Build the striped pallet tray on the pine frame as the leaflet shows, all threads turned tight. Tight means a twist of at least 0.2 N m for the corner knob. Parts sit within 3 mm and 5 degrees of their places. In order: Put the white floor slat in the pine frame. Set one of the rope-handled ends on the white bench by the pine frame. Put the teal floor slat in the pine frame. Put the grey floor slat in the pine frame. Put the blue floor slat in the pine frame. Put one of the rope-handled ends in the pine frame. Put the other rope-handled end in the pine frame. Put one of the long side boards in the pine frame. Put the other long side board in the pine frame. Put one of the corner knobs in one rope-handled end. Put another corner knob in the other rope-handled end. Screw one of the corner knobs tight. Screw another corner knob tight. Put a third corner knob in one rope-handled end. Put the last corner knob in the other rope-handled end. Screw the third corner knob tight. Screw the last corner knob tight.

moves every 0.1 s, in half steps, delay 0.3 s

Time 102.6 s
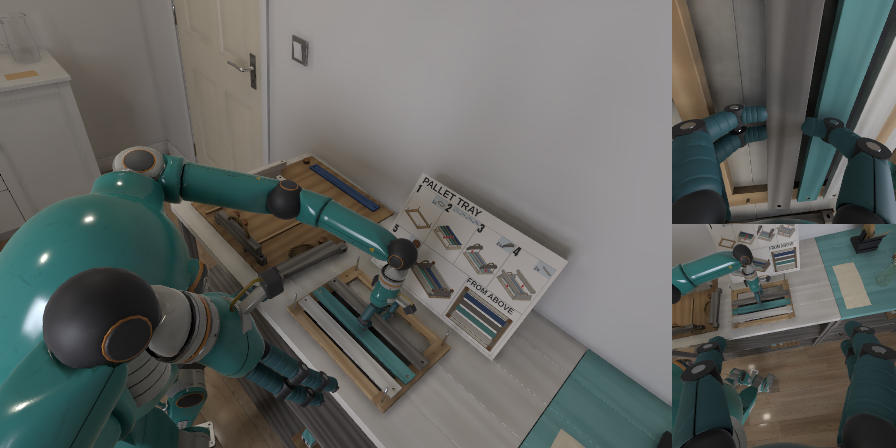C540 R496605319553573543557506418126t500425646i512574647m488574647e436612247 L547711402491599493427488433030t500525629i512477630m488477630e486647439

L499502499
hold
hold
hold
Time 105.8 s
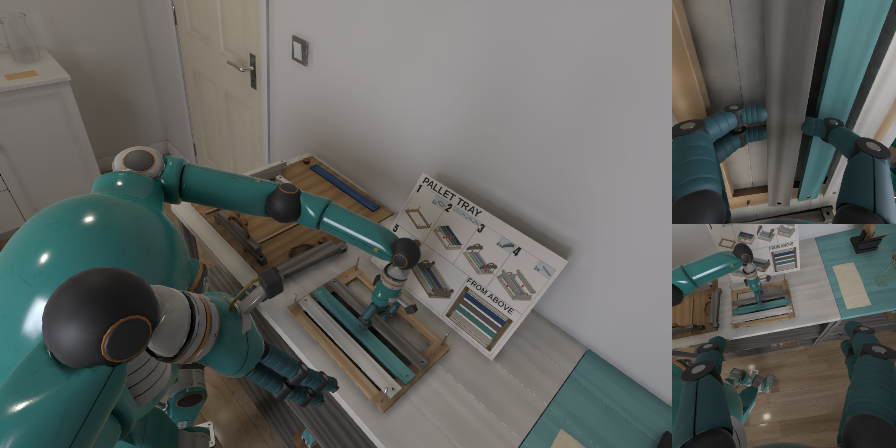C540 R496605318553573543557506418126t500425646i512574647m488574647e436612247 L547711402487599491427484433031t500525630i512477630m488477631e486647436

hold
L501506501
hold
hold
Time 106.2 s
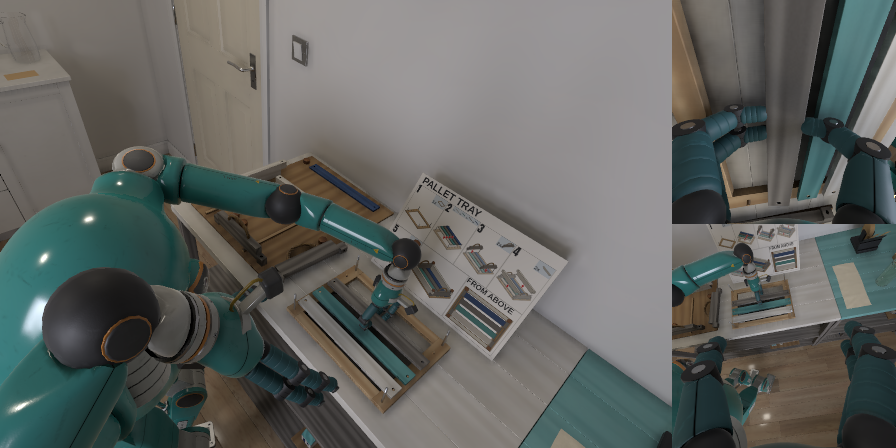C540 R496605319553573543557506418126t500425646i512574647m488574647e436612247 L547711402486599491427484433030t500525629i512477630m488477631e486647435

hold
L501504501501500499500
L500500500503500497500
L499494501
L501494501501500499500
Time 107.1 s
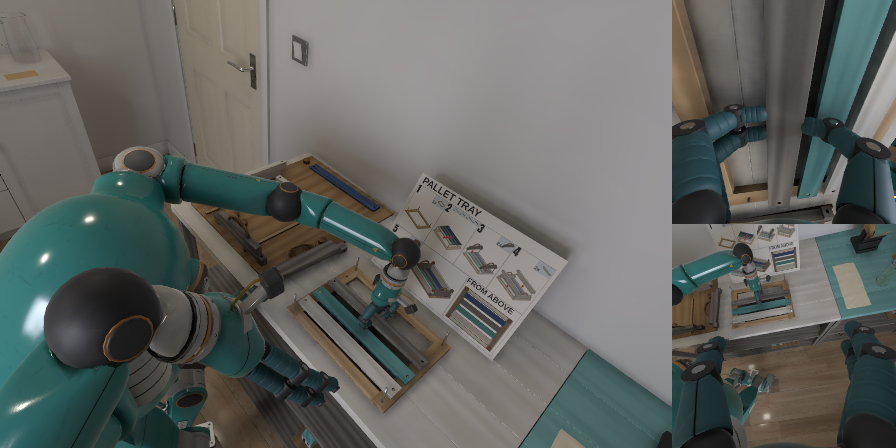C540 R496605319553573543557506418126t500425646i512574647m488574647e436613247 L547710403487599492427485433031t500525630i512477630m488477631e486647437

L496504501
L499502496
L500504494
L501506496
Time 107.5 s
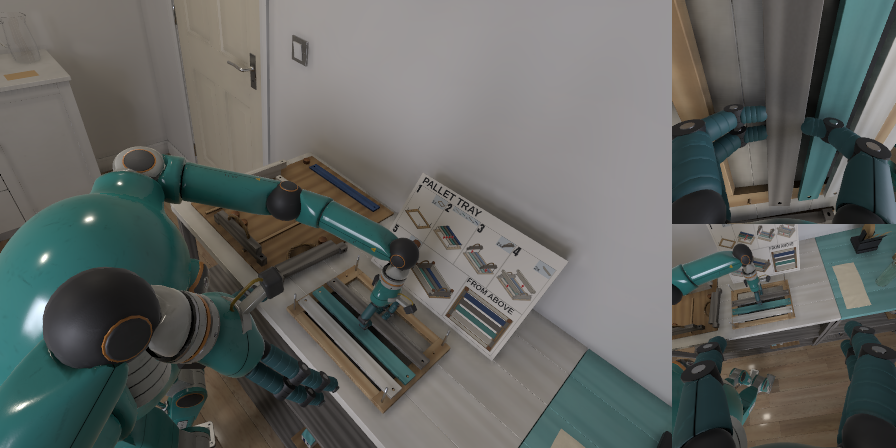C540 R496605319553573543557506418126t500425646i512574647m488574647e436613247 L547711403489599492427486433031t500525630i512477630m488477631e486647439

L501506499
L500508500
L501510501501500501500
L500500500500500500500
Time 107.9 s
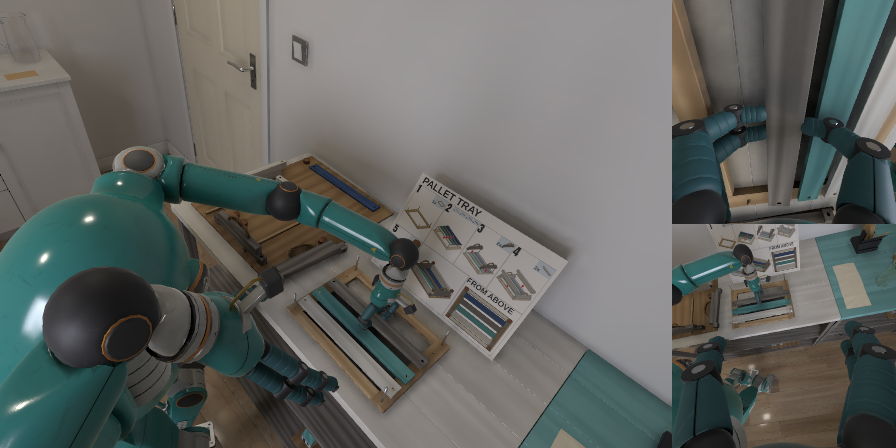C540 R496605319553573543558506418126t500425646i512574647m488574647e436612247 L547711402488599492427486433030t500525629i512477630m488477631e486647438

hold
hold
hold
Lt500491495i500507498
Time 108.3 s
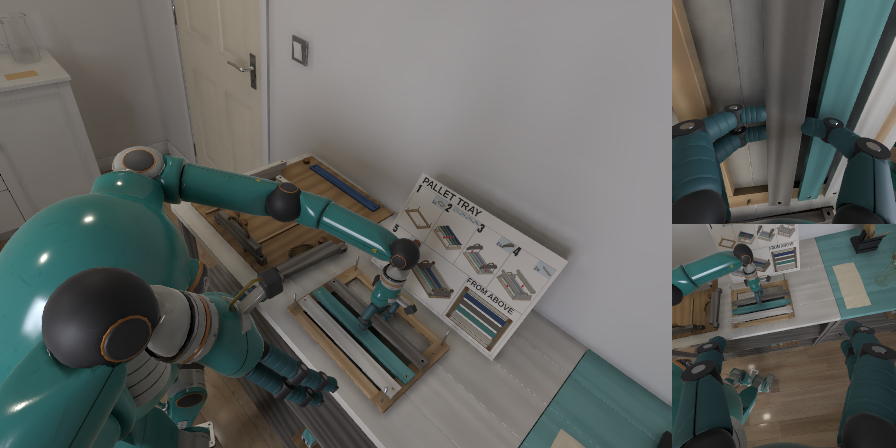C540 R496605318553573543557506418126t500425646i512574647m488574647e436612247 L547711402488599492427486433030t500525629i512477630m488477631e486647438

hold
hold
L500498500
L500492500
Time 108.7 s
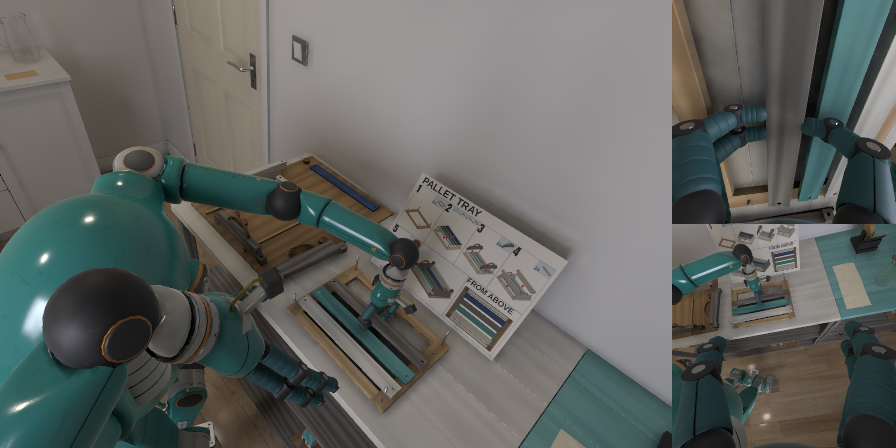C540 R496605319553573543557506418126t500425646i512574647m488574647e436613247 L547711402488599492427486433031t500525629i512477630m488477631e486647438

L500490500
L501496499
hold
L500502500
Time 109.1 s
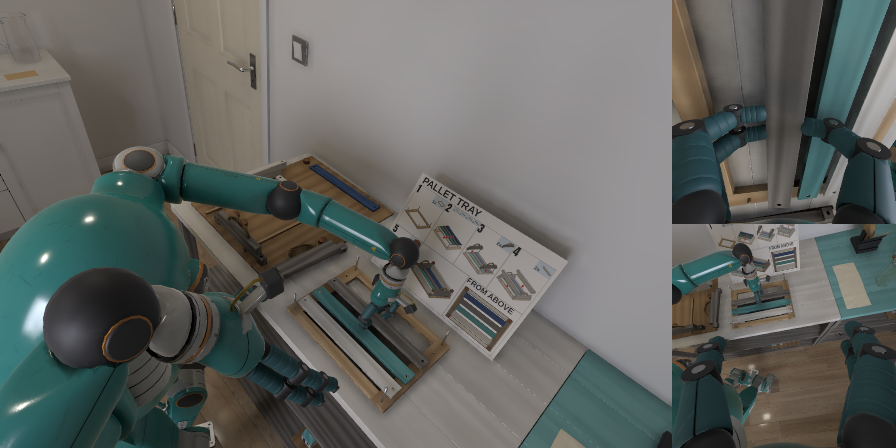C540 R496605319553573543557506418126t500425646i512574647m488574647e436613247 L547710402489599492427486433030t500525629i512477630m488477631e486647438

L496502504
L494504503499500499500
L497504497
L501502496
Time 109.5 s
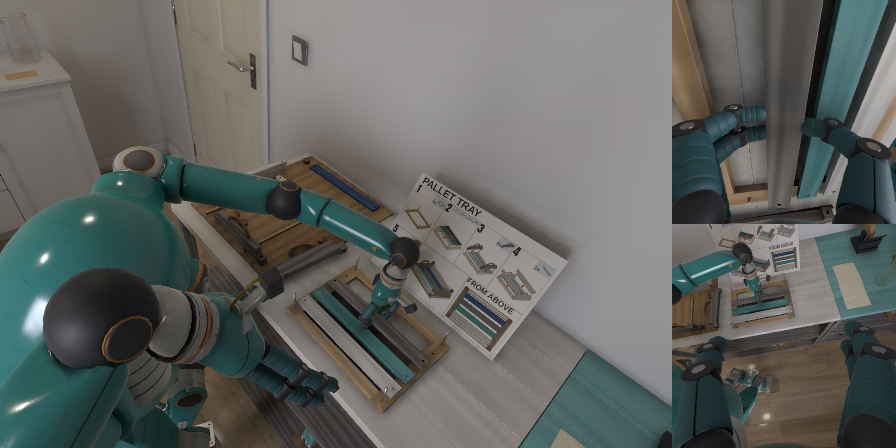C540 R496605319553573543557506418126t500425646i512574647m488574647e436612247 L547710402489599492427486433030t500524629i512477630m488477631e486647438

L504502496t500491497m500508496
L501504499
L501504501
L501504504503500500500
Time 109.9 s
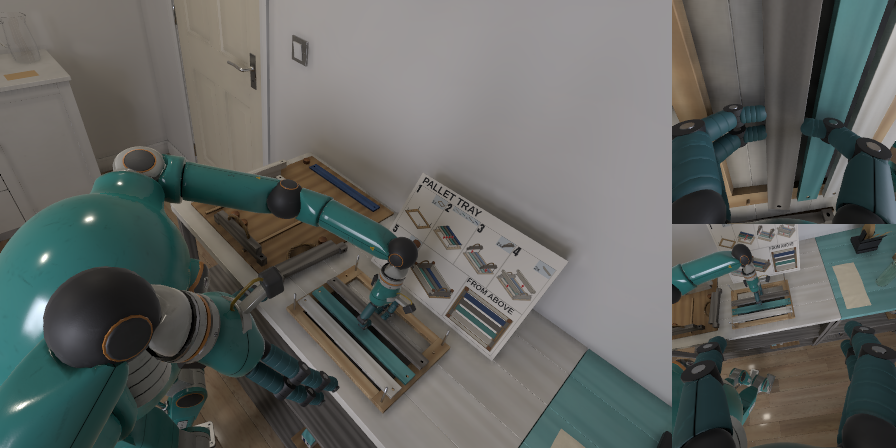C540 R496605319553573543557506418126t500425646i512574647m488574647e436612247 L547711402489599491427486433030t500524628i512477630m488477631e486647440

L501504501
L500506500501500501500
L499506499
L499508499501500501500
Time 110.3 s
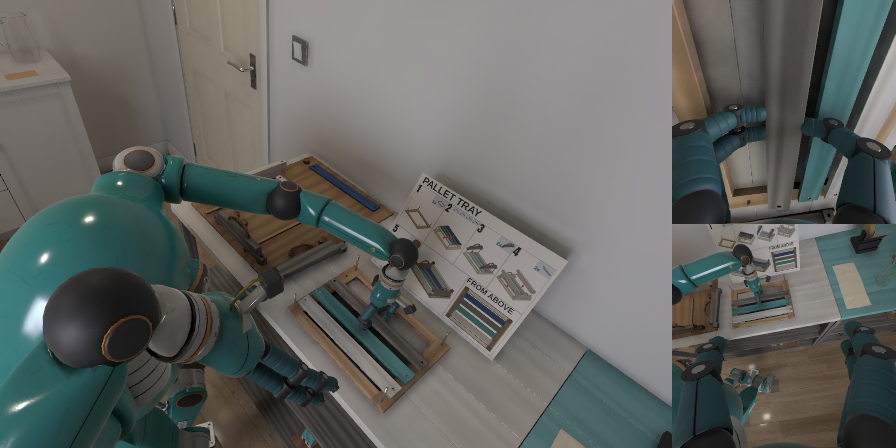C540 R496605319553573543557506418126t500425646i512574647m488574647e436612247 L547711402489599492427487433030t500524629i512477630m488477630e486647439

L500508500
hold
hold
hold
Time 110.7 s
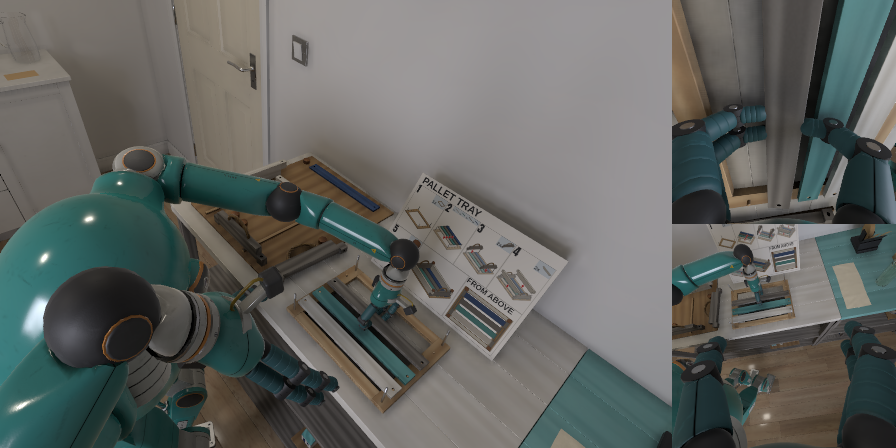C540 R496605319553573543557506418126t500425646i512574647m488574647e436612247 L547711402488599492427486433030t500524628i512477630m488477630e486647437

L500508500
hold
L500500500500500500500
hold
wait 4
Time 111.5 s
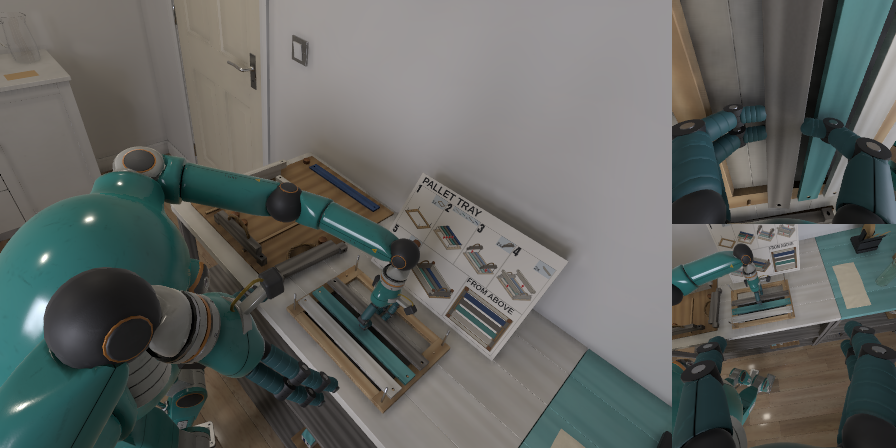C540 R496605319553573543557506418126t500425646i512574647m488574647e436613247 L547711402488599492427485434030t500524629i512477630m488477630e486647437

Lt500493498m500508497
Lt500497499i500504499m500504499
Lt500501500i500499500m500499500
L500502500t500502500i500498500m500498500
Lt500503500i500497500m500497500
Lt500504500i500496500m500496500
Lt500504501
Lt500504501
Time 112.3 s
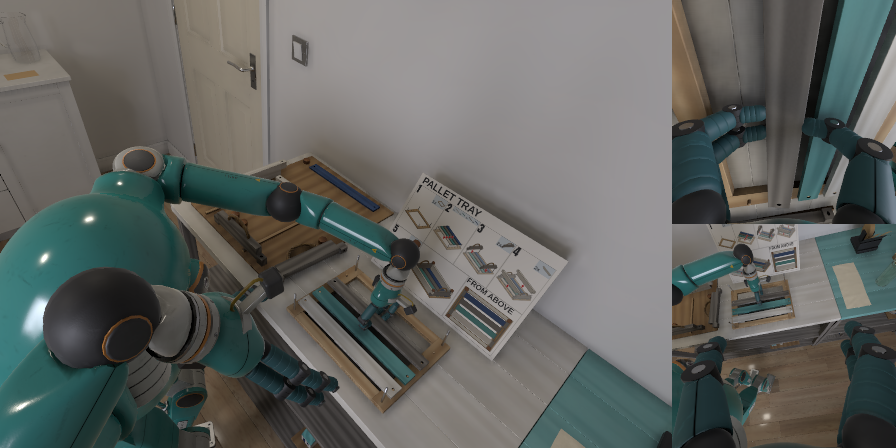C540 R496605319553573543557506418126t500425646i512574647m488574647e436612247 L547711402488599492427486433033t500526629i512475631m488475631e486647437

hold
hold
Lt500504501
L501502499
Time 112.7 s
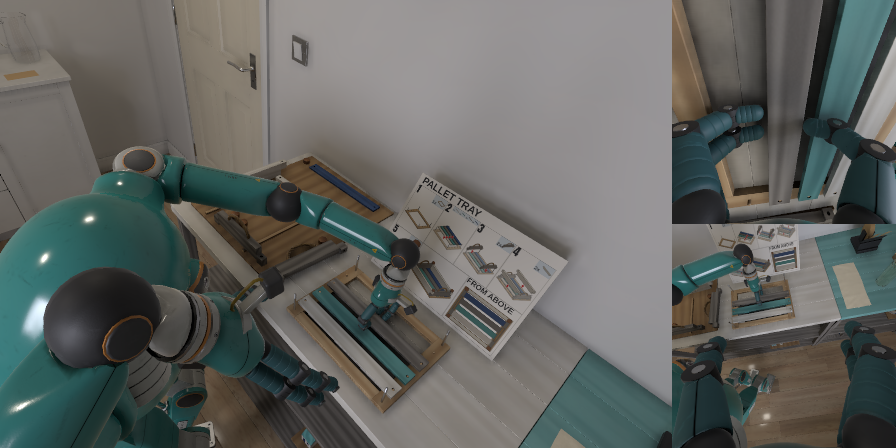C540 R496605319553573543557506418126t500425646i512574647m488574647e436612247 L547711402488599492427486433039t500528628i512472631m488472631e486647437

L503500500
L503488500
L503470500
L503452503t500499501
L501444501
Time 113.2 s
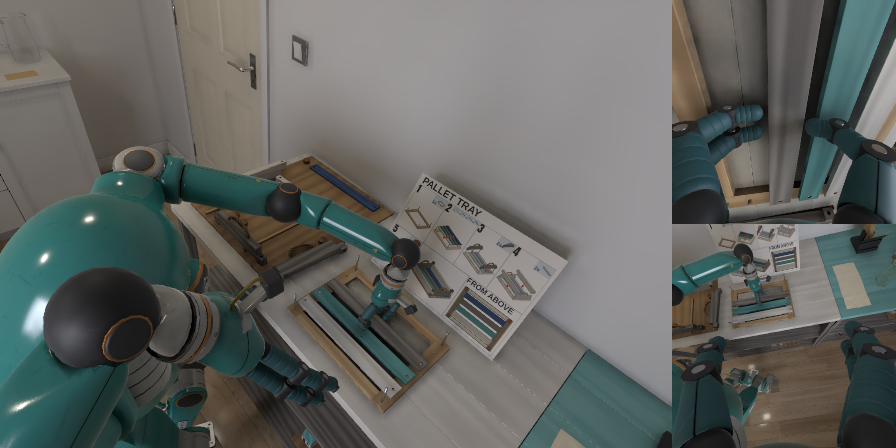C540 R496605319553573543557506418126t500425646i512574647m488574647e436612247 L548711403488599492427485434042t500530628i512472631m488471631e486647436

L500450500
L499460499t500499500
L500478500
L500492500
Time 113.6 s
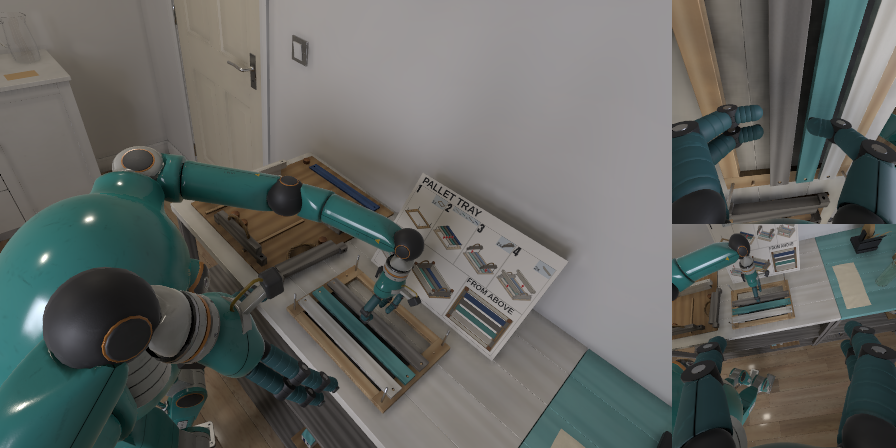C540 R496605319553573543557506418126t500425646i512574647m488574647e436612247 L548702403488599492427486434042t500531629i512472631m488471631e487642438

hold
hold
hold
B500501493
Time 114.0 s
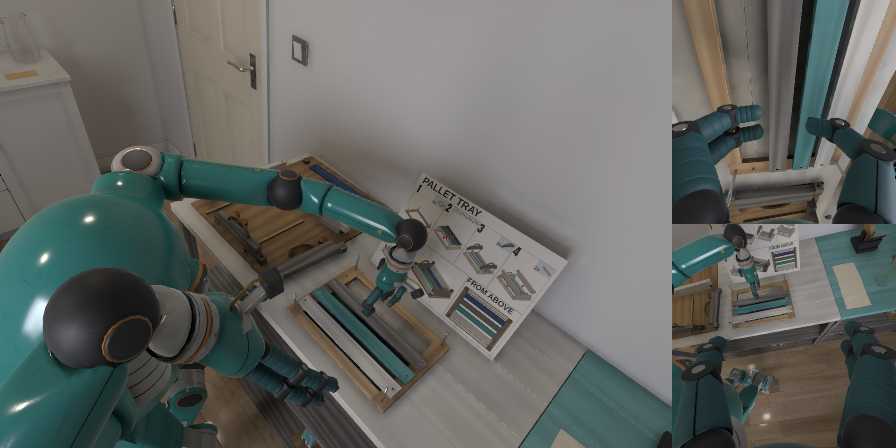C540 R496605319553573543557506418126t500425646i512574647m488574647e436612247 L548696402488599492427486433042t500530629i512472631m488471631e487639438

L500500500 B499505477
B497509460
B496511448
B496511445
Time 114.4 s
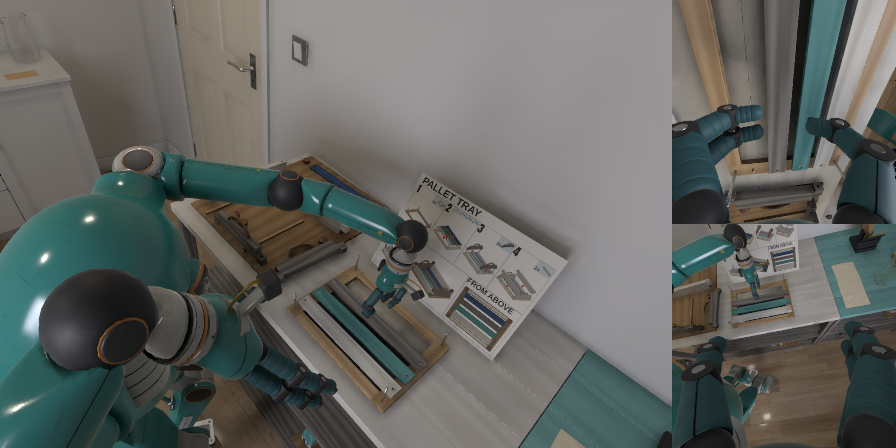C540 R495605317554573542556506417126t500425646i512574647m488574647e435612247 L548696400488599492426486435042t500530629i512472631m488471631e487639438

B497510451
B498507465
B500503484
hold
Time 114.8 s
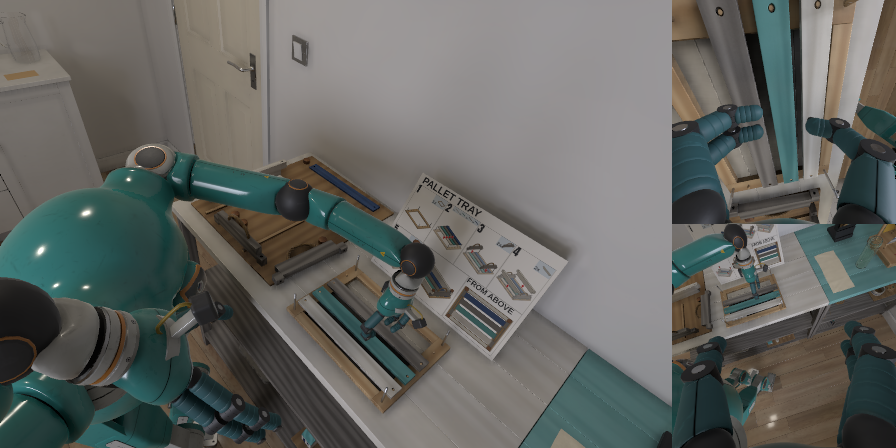C540 R482605309560573533543506410126t500425646i512574647m488574647e413613248 L547696382487599494416486447042t500530629i512472631m488471631e493639429

hold
hold
hold
L497490517499500493500t500503500i500497500m500497500
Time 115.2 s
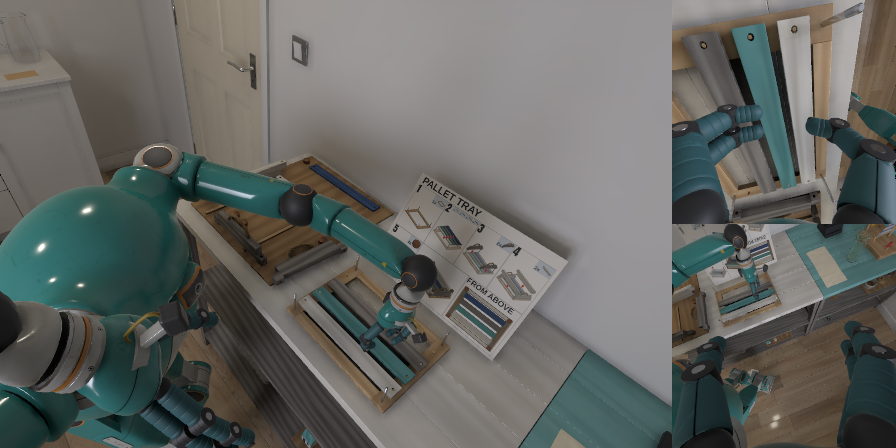C540 R478605306561573530539506408126t500425646i512574647m488574647e404613249 L547696377486599495414486451042t500530629i512472631m488471631e495639425

L494480534497498486500t500506506i500488511m500488511
L490474549496496479500t500514514i500485514m500485514
L485474559496496476500t500523515i500475514m500475514
L482474571495496472500t500526510i500478507m500478507
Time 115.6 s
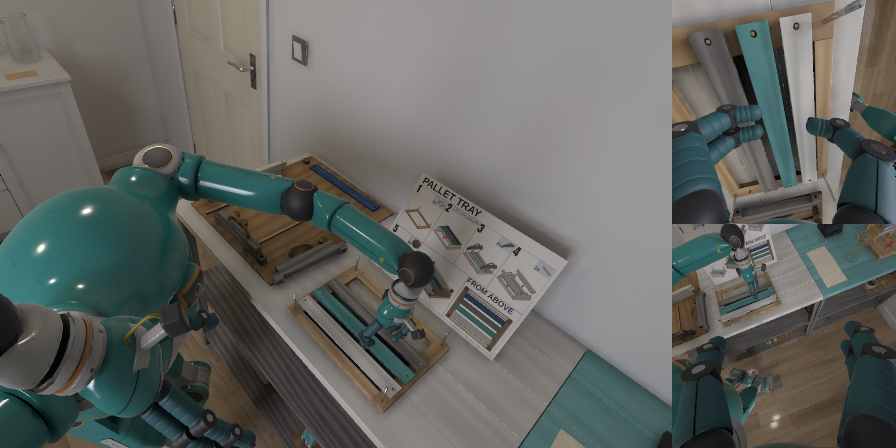C540 R478605306561573531539506408126t500425646i512574647m488574647e404613249 L547695380490599494414489451044t500532630i512470631m488470631e496639429

L479476582495496469500t500523504i500478503m500478503
L478478592497496469500i500486500m500486500
L478482595500494469500t500509500
L478486597502494473500
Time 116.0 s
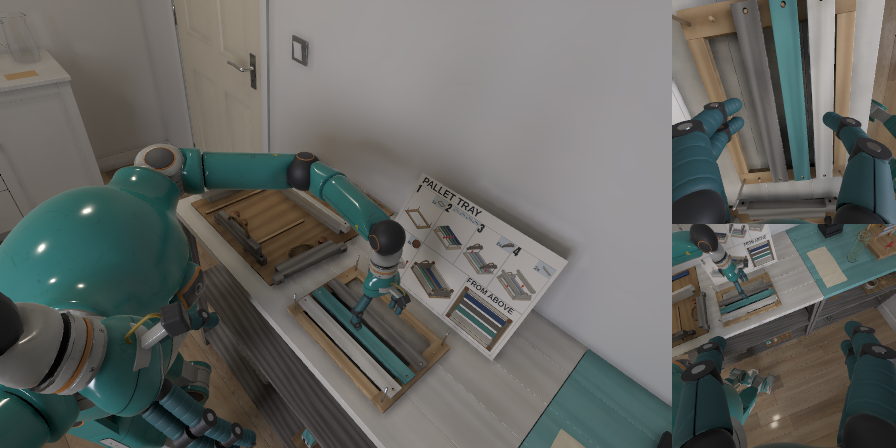C540 R478605306561573531539506408126t500425646i512574647m488574647e404613249 L545689394511599491415505448096t500557646i512443647m488443647e495638456

L478488597503496477500
L479492599506496483500i500499500
L481496600507494487500
L482496599507494493500
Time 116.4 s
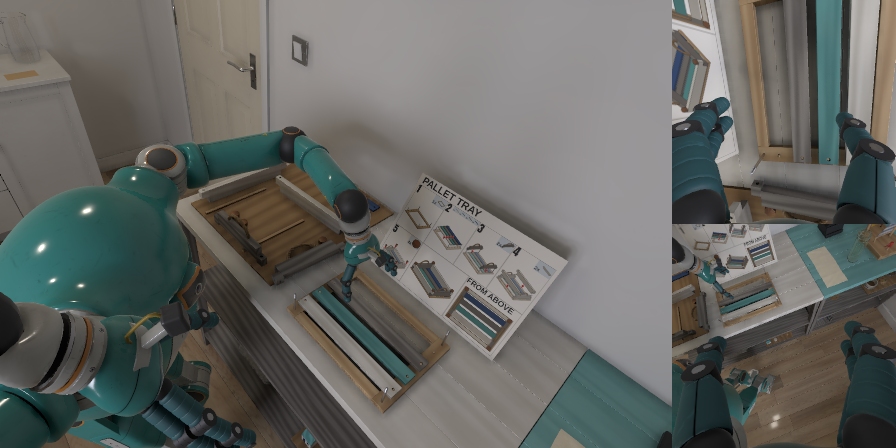C540 R478605306561573531539506408126t500425646i512574647m488574647e404613249 L541685415534594492421524444119t500569646i512433646m488433647e485635483

L482496599507494499500
L482498599508494500500
L482500599510494502500
L482500599508492503500
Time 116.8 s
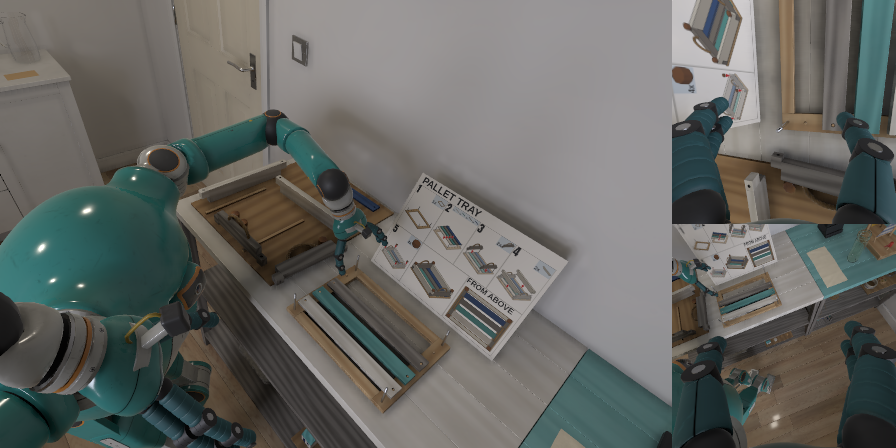C540 R478605306561573531539506408126t500425646i512574647m488574647e404613249 L537683441542591499426534442120t500569646i512432646m488433647e468632503

L484500600508492503500
L485500599508494503500
L482500599508494503500
L482500599508494503500
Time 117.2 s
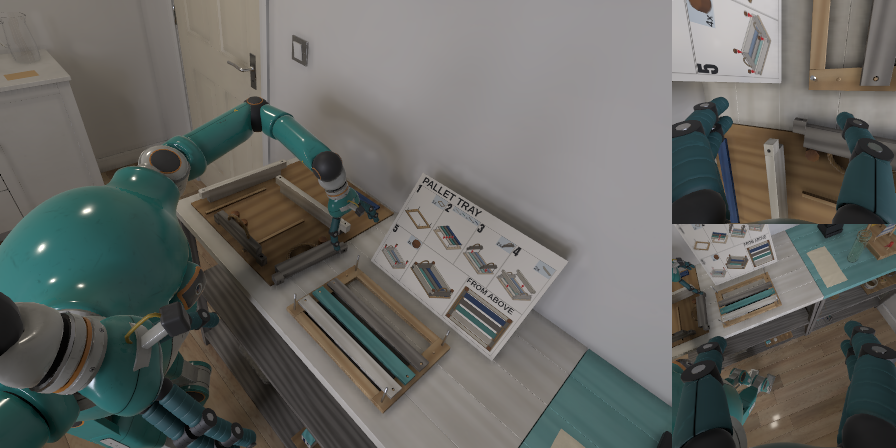C540 R478605306561573531539506408126t500425646i512574647m488574647e404613249 L533683460542591506428537441120t500569646i512432646m488433647e459630510

L484500600507494504500
L484500600504494507500
L485502599504494510500
L485506602501494516500e476486504
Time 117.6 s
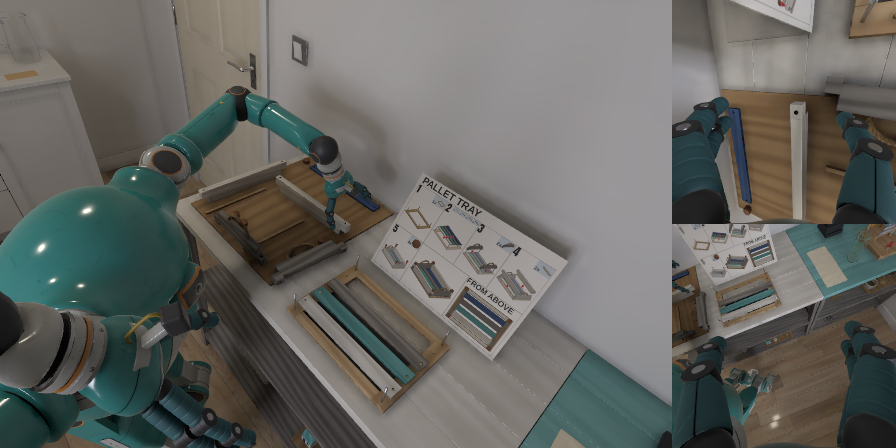C540 R478605306561573531539506408126t500425646i512574647m488574647e404613249 L530684483539591513430539440120t500569646i512432646m488433647e446626516

L485508599497494520500
L486512600494494520500
L486524597491494523500
L486534592488496523500
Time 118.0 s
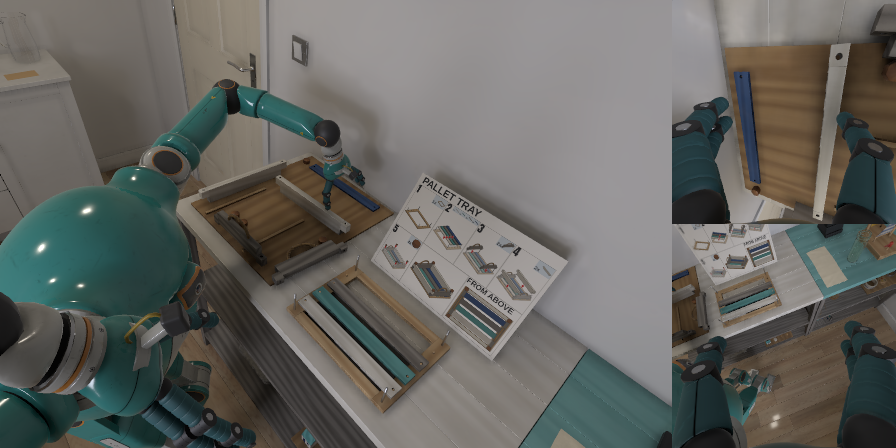C540 R478605306561573531539506408126t500425646i512574647m488574647e404613249 L527684506530594516429533437120t500569646i512432646m488433647e438623518

L487544586487496521500
L489546575489496520500
L492542561490498515500
L494534548491498511500
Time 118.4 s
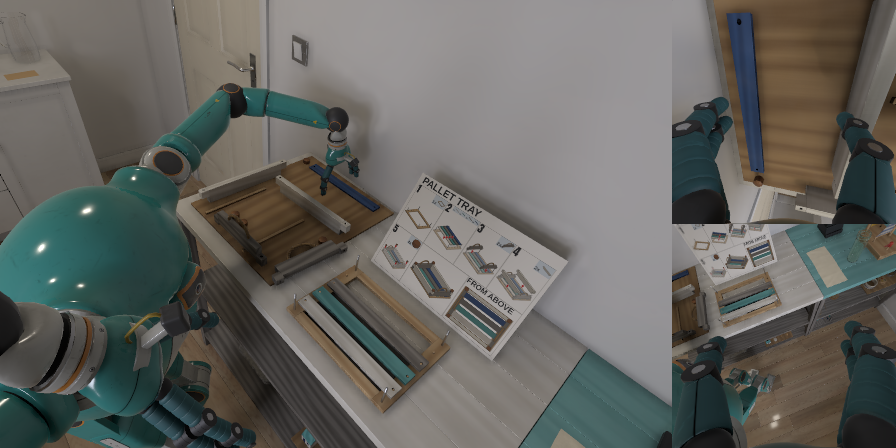C540 R478605306561573531539506408126t500425646i512574647m488574647e404612249 L523691526513599509428515433120t500569646i512432646m488433647e440625518

L494526537494498508500
L497514520496498504500
hold
L501500501
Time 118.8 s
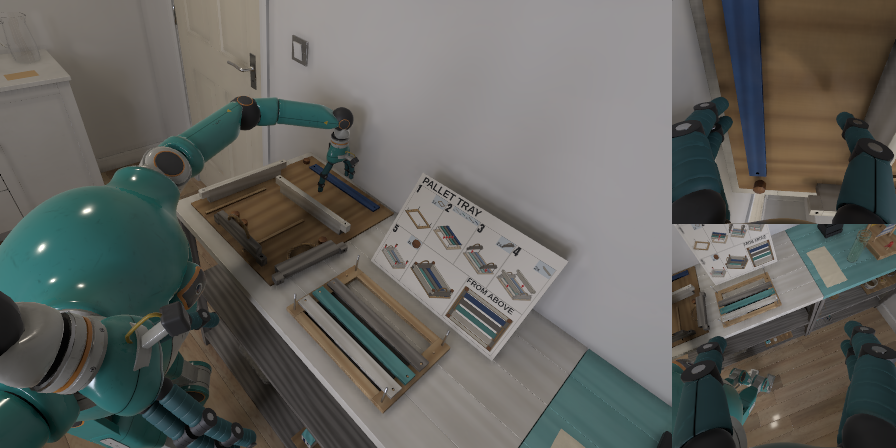C540 R478605306561573530539506408126t500425646i512574647m488574647e404612249 L521699539501600501428502431120t500569646i512432646m488433647e449632515

hold
hold
hold
hold
L504516501501500499500
